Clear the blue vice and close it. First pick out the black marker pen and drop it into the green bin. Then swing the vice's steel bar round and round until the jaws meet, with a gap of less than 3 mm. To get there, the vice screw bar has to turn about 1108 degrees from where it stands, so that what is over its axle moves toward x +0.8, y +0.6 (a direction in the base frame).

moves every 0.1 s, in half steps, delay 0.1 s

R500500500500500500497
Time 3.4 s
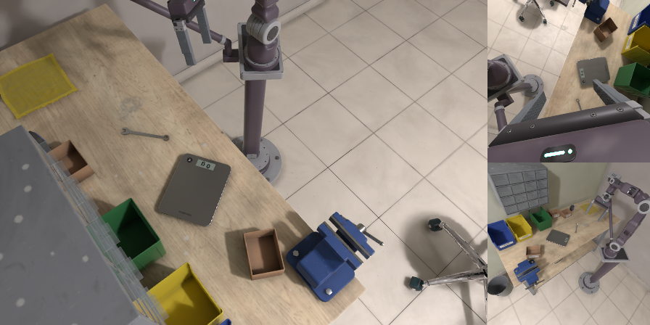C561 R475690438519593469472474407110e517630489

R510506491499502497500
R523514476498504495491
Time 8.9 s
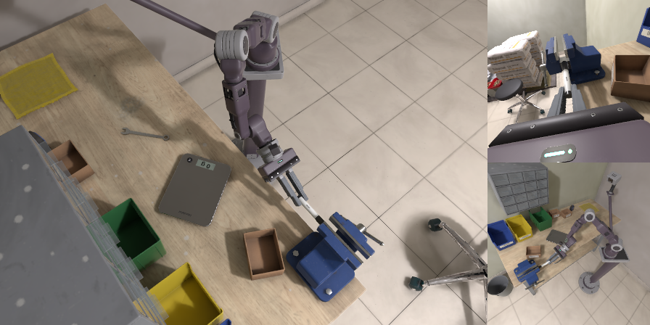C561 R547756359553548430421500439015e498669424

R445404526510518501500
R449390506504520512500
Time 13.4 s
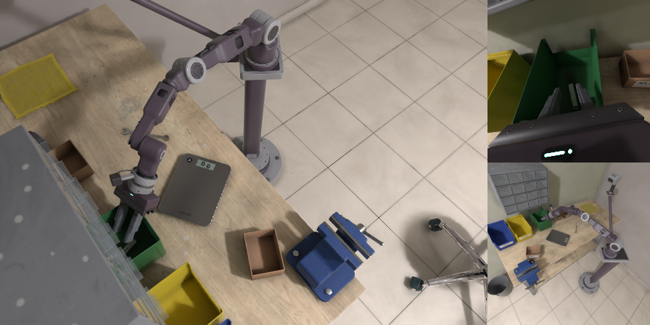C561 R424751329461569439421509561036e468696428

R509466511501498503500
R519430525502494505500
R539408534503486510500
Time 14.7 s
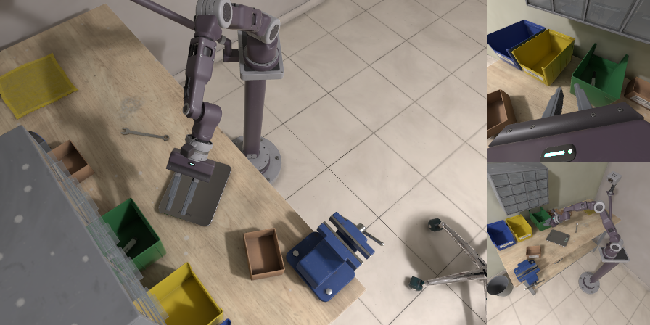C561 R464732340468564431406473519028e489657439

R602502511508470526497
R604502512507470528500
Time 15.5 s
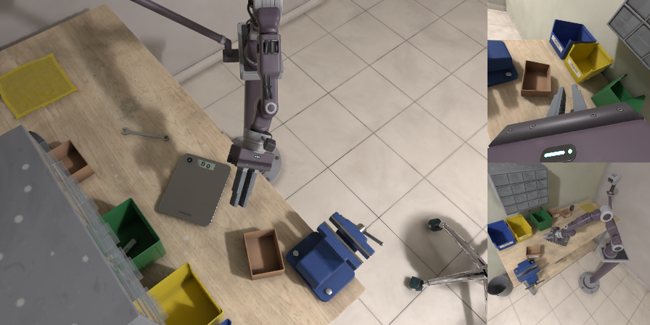C561 R505732345475560424422441479017e520648438

R604502512503470528500
R602502511503472528500
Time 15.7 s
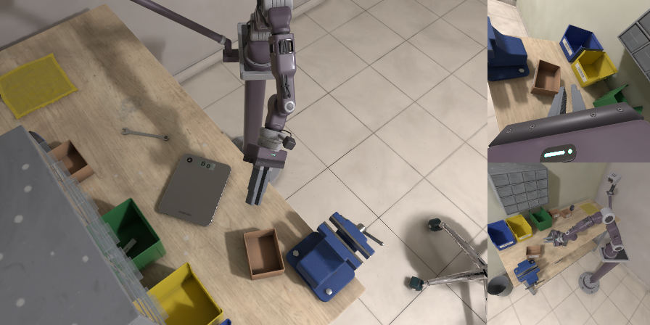C561 R515732346476558422431433471014e525648439

R602502511502472530496
R602502511502472530500
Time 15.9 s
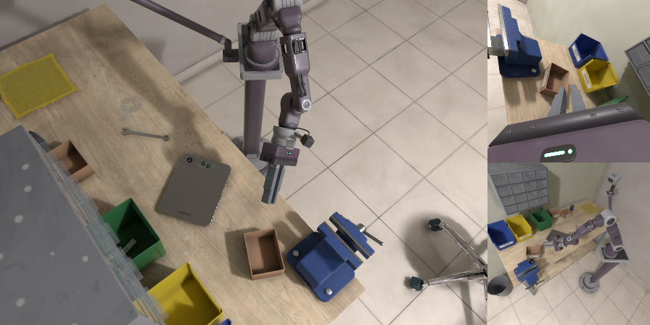C561 R525732347479557420441427464014e529648439

R604500512502472530500
R604500512502472530500
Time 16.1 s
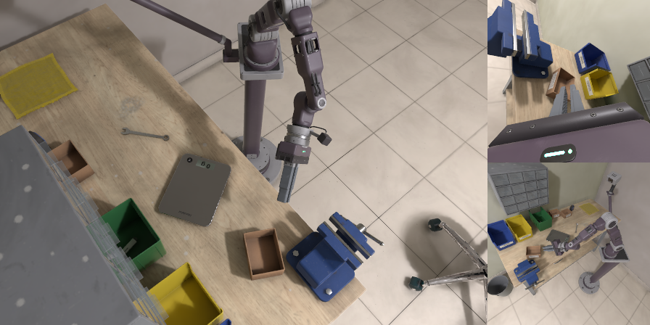C561 R535732348480555419453422459009e534649439

R602502511502472530500
R604502510500472532500
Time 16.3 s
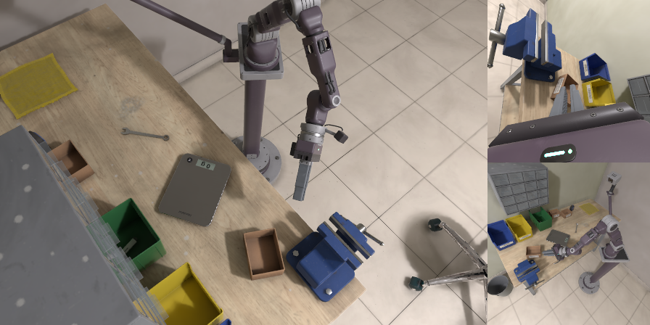C561 R545732350482554418465418454009e539650440

R602506510500474532497
R604510506500474532500
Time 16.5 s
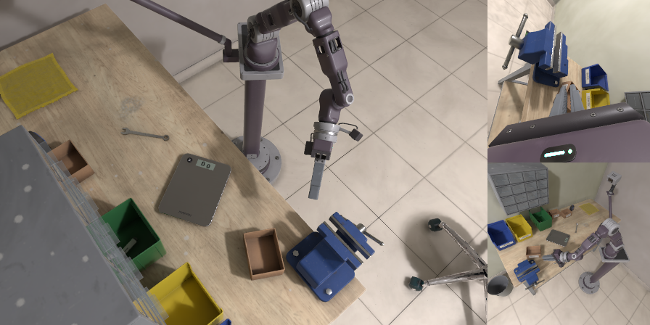C561 R555733351484552416479415451009e544651440

R604516504500474532491
R606524500500474532500
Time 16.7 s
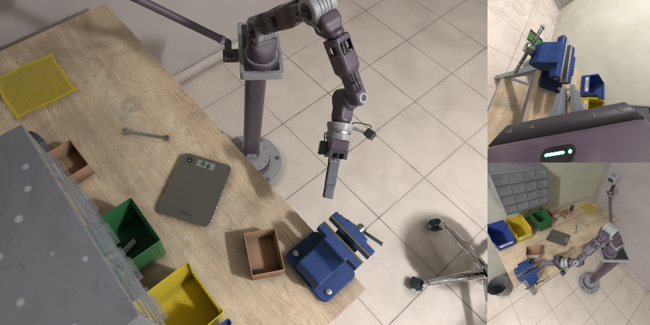C561 R565733351485551415492414450003e550654440

R607532496500474532500
R604544487498474531500
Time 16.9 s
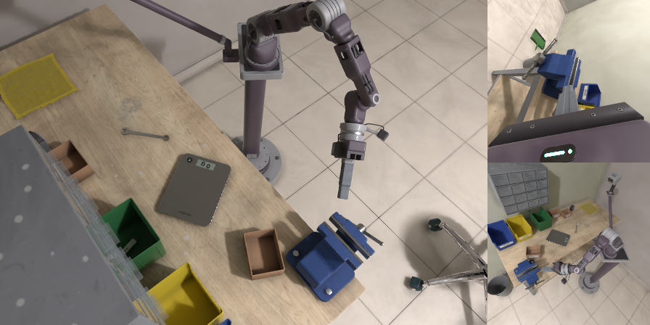C561 R575736352487549414506414450000e556658439

R598554480497476528500
R582560477499482523500
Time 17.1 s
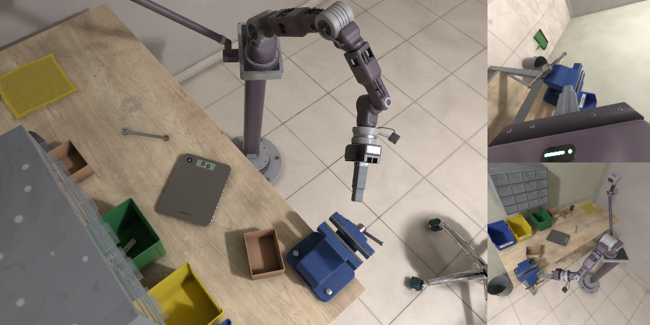C561 R586739351489548413520415451000e562664438

R563556477499486516500
R537538485499490510500
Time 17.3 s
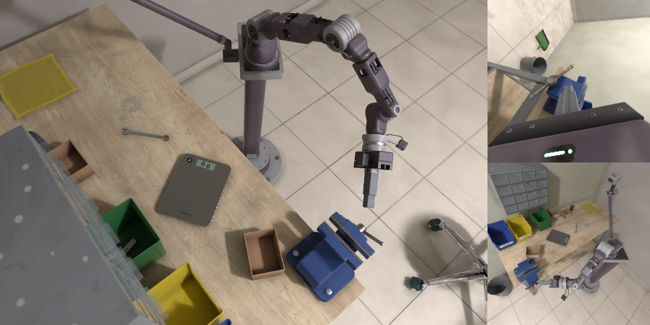C561 R594745348491546412531417453000e567671436

hold
hold
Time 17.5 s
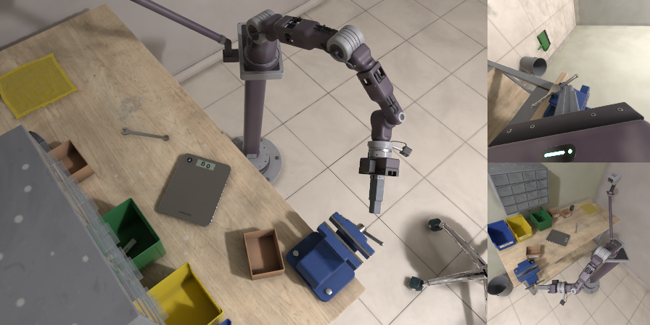C561 R599750347492545411536418455000e571677434

hold
hold
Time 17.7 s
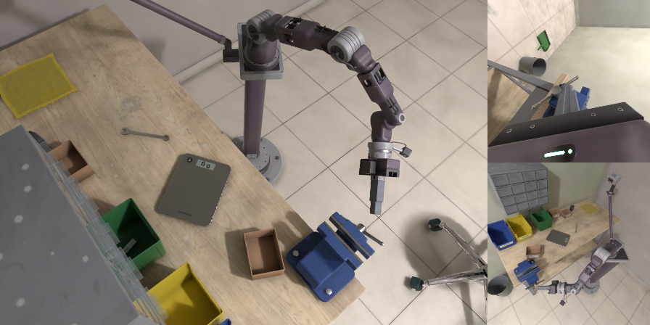C561 R599750347492545411537418455000e571677434

hold
R493498472
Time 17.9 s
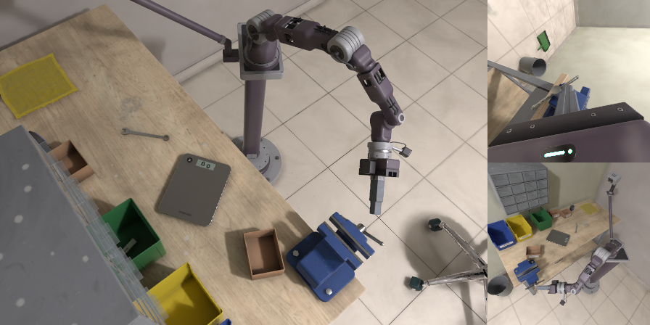C561 R599750347493545411536418455000e571677434

R487498445
R485506425
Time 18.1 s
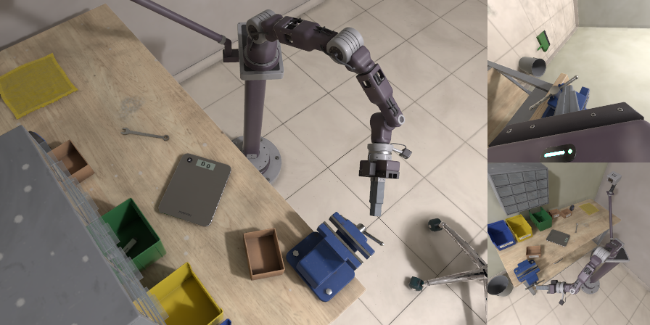C561 R598750344492545411536418455000e570678434

R494516426
R507532435
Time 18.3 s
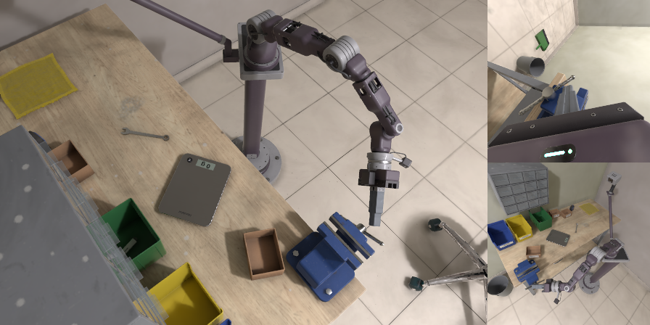C561 R597751336492545411536418455000e568681430

R521548446
R524570462
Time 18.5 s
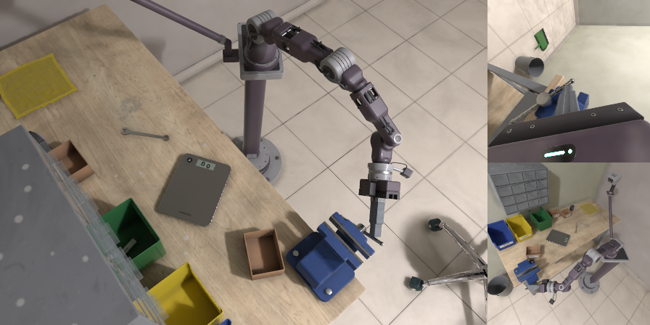C561 R598754330492546411536419455000e567687426

R517590470
R498602495
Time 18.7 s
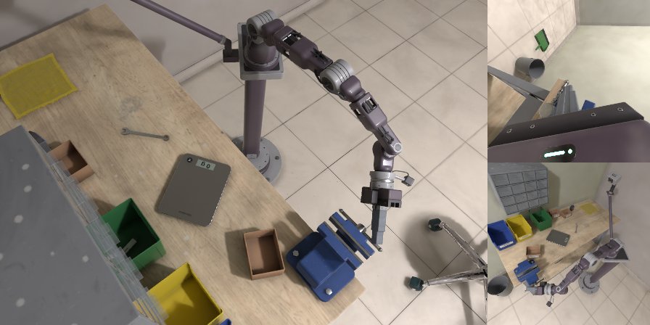C561 R600760327492546411536418455000e568696424

R476598519
R453580545
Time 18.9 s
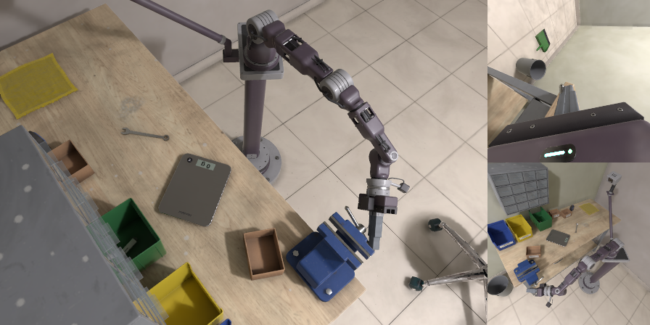C561 R599769327492545411536418456000e570704423

R436564565
R424528574
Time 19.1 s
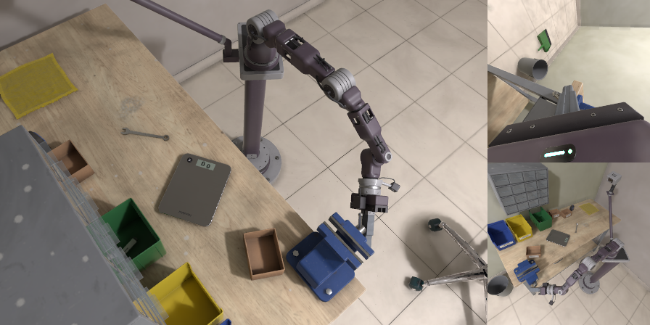C561 R596776332493544411537418456000e571705424

R422494573
R432456563
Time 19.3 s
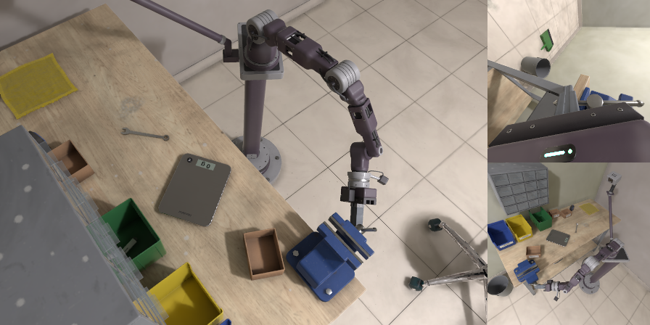C561 R590777339494545411537418456000e573699427

R445428549
R466408526
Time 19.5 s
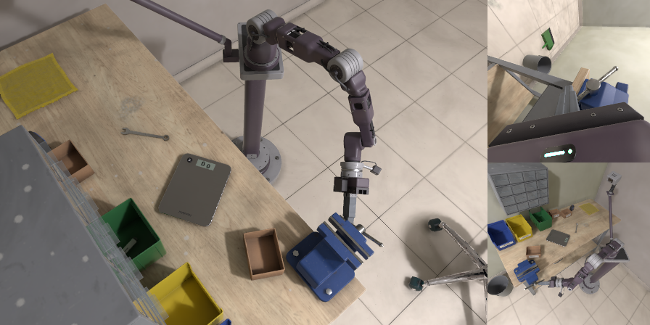C561 R585772345494545411537418456000e573691429

R490398503
R517404476
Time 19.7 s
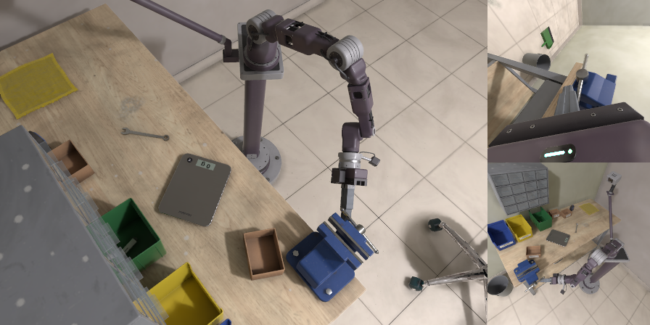C561 R582764347493546411537418455000e571682432

R537416453
R554438434
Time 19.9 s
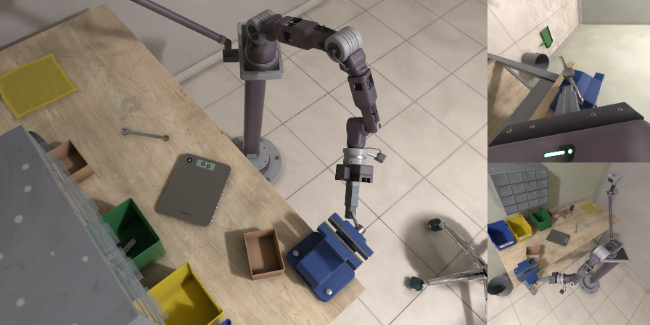C561 R584756345492547412537419454000e569676433

R564460418
R561510419
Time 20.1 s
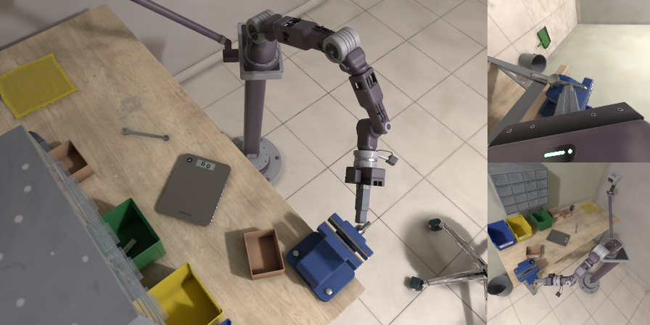C561 R589751339492546412536419454000e567676432

R556542424
R543574443
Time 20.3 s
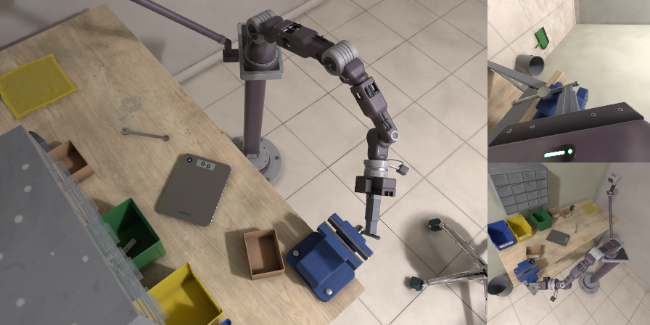C561 R595752331491546412536419454000e568683428

R523594463
R500604494
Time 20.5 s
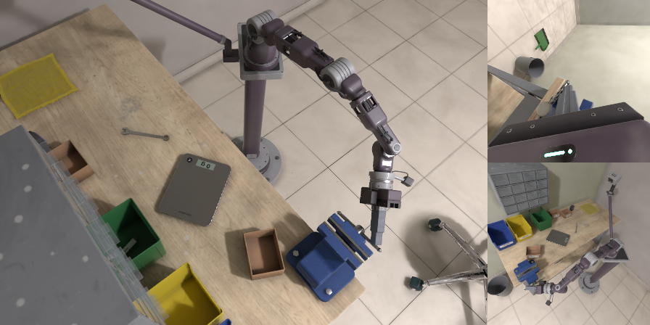C561 R599759326492546412536419454000e569695425

R480602516
R459588541
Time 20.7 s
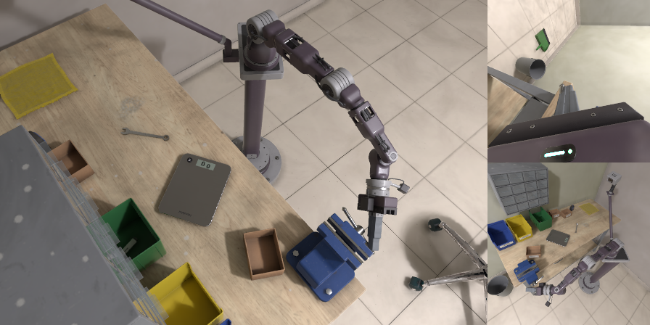C561 R598768326492545411536418456000e570703424

R442570558
R427540572
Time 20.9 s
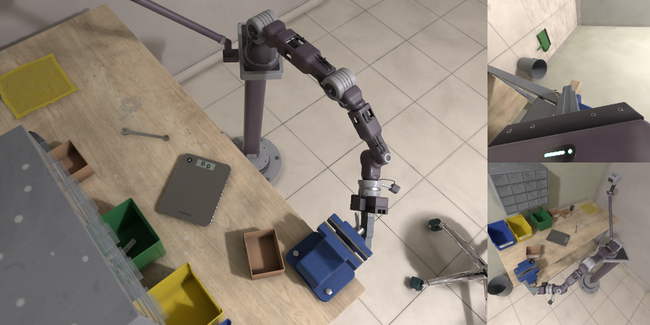C561 R595775330493544411537418456000e572705425

R422502575
R428466568
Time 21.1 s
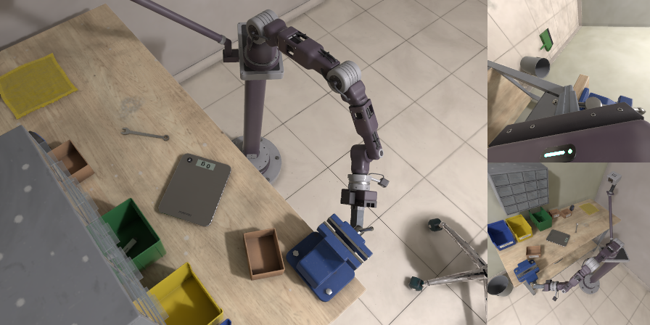C561 R589777337494545411537418456000e574700428

R438438557
R461414535
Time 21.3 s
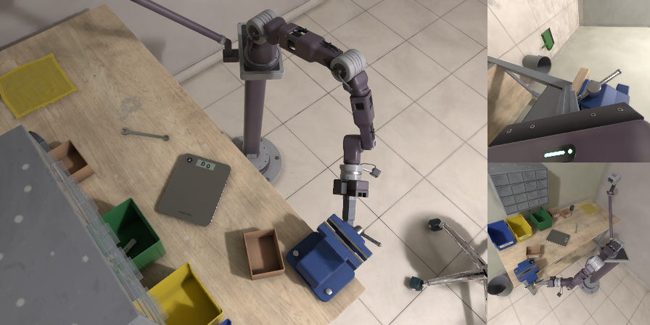C561 R584773343494545411537418456000e575692431

R483400513
R510402484
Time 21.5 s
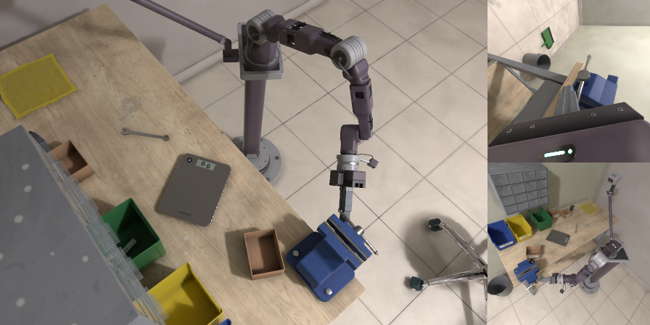C561 R581765346494546411537418456000e574683433

R531412460
R549434436
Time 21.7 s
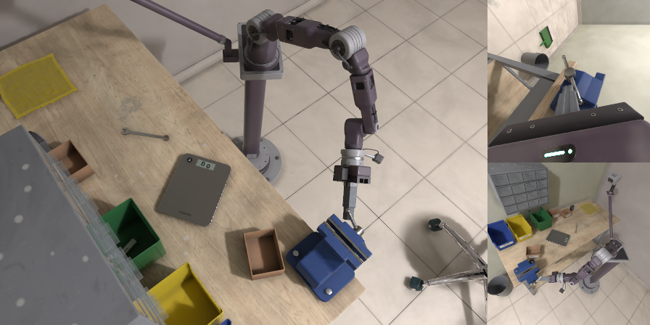C561 R582757345493547412537419454000e572677435

R561454421
R561500419
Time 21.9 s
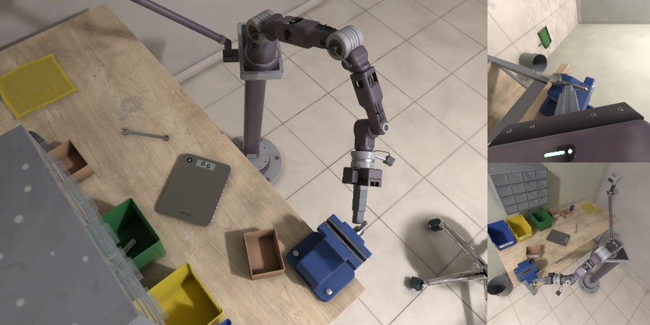C561 R587751338492546412536419454000e570676434

R557534424
R545568441
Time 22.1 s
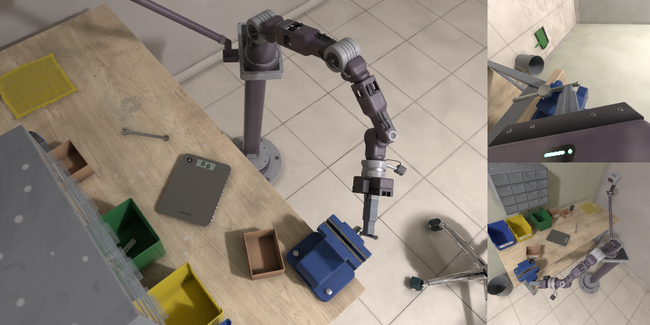C561 R593751331491546412536419454000e569682430

R529590457
R507604485
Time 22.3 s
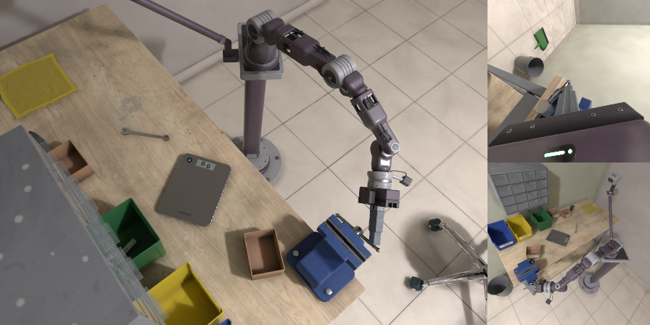C561 R597758326492546411536419455000e569693426

R486604510
R462592536
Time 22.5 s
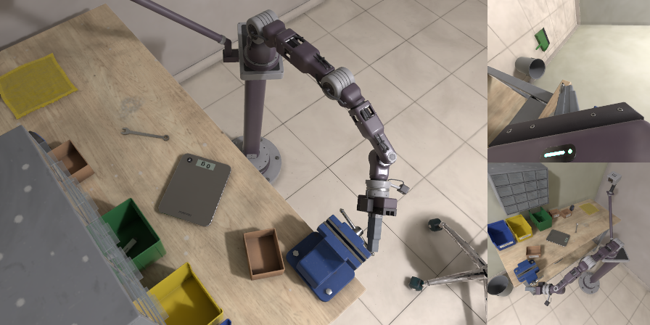C561 R598767325492545411536418455000e570703424

R445574555
R427550570
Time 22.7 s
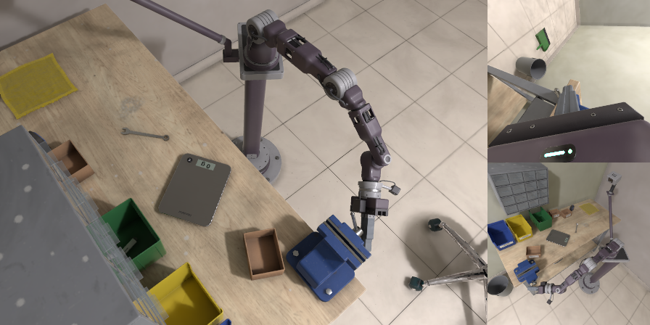C561 R595774328493544410537418457000e572705425

R422514575e536446544
R425474572
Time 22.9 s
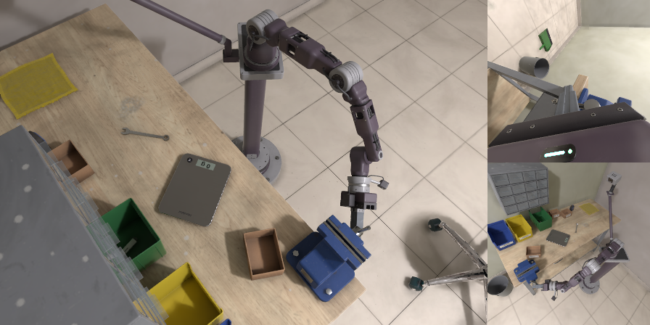C561 R589777335495544410537417457000e576702429

R433444562
R452418541
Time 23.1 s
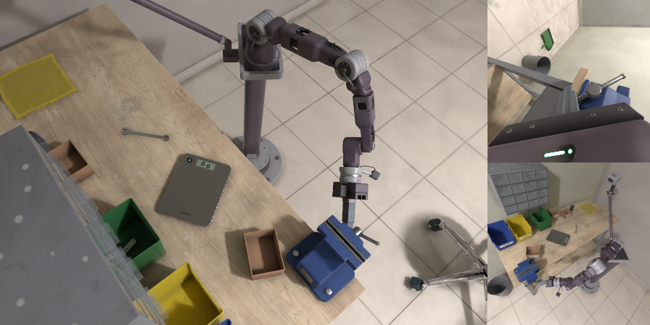C561 R584774342495545411537418456000e579695433

R474404521
R503402492
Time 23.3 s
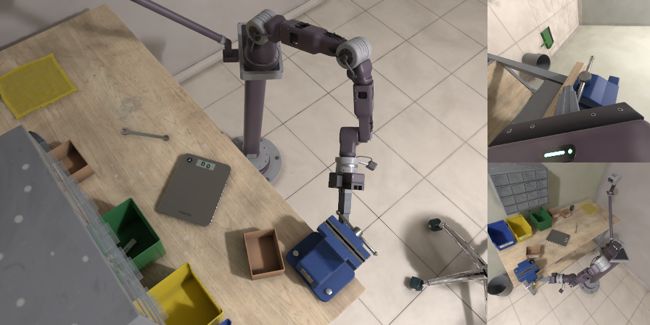C561 R580766345494545411537418456000e578686436

R526410469
R545430443
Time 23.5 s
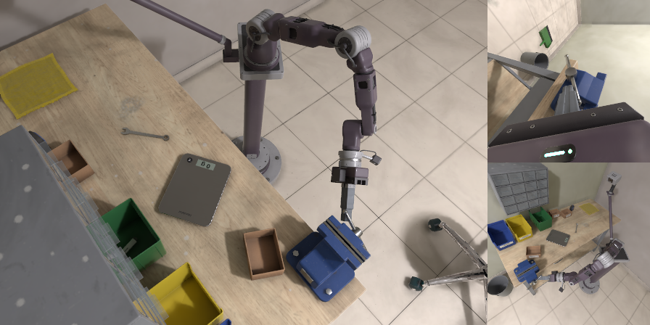C561 R581758344493547412536419454000e576679438

R559446427
R563488420
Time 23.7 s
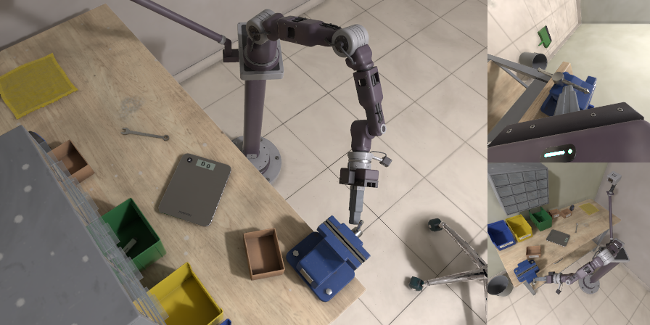C561 R586751338492546412536419454000e574677437

R557524424
R542540445
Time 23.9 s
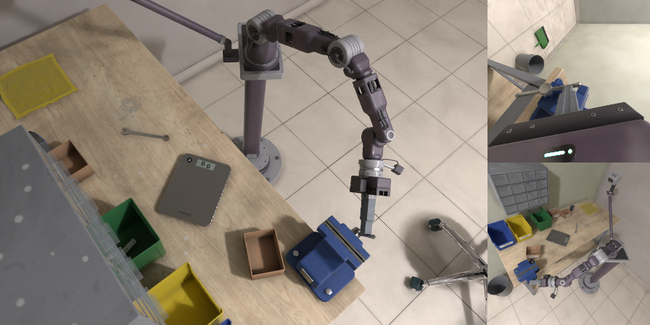C561 R591751331492546412536419454000e571681433

R525542464
R513536481
